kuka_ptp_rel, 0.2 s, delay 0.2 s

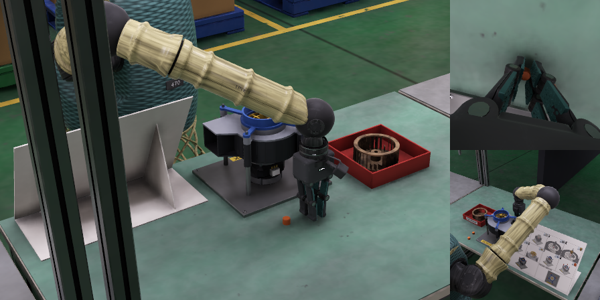R joints 120 21 46 89 -57 -63 54, 824 -80 27, 0 0 -100, -11 -99 0, 13. Torso joints 508. Base. Camera 1816 -1129 987, -68 55 -49, 65 76 -4

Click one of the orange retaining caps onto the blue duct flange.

PTP_REL {A1 2.40, A2 0.39, A3 1.48, A4 0.88, A5 1.07, A6 -2.50, A7 0.65}
GRIP(7.6)
